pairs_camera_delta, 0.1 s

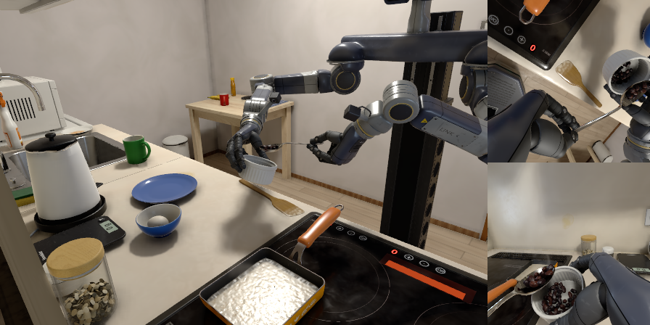R 27 9 796, 32 85 -41, -74 -4 -67, 79, tips 14 -1 126, 23 94 126, 6 92 125, -10 43 56, -22 42 51. L 182 -45 825, -57 -17 80, 5 -98 -17, 0, tips 16 -39 123, 24 -50 125, 7 -50 125, -10 -43 55, -22 -42 51. Camera 447, -6 -92 -38

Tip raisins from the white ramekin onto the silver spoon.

R: position x=-16 y=-2 z=-1 rotation rx=+2.1 ry=+3.8 rz=-4.3 grip=-15 thumb thumb_x=+3 thumb_y=+45 thumb_z=-4 index index_x=-1 index_y=-24 index_z=+0 middle middle_x=+0 middle_y=-23 middle_z=-4 ring ring_x=+0 ring_y=+0 ring_z=+0 little little_x=+1 little_y=+0 little_z=+0 | L: position x=+4 y=+3 z=-15 rotation rx=+0.0 ry=-0.4 rz=-0.3 thumb thumb_x=+4 thumb_y=-38 thumb_z=-22 index index_x=-7 index_y=+20 index_z=-11 middle middle_x=-3 middle_y=+20 middle_z=-13 ring ring_x=+0 ring_y=+0 ring_z=+0 little little_x=+0 little_y=+0 little_z=+0
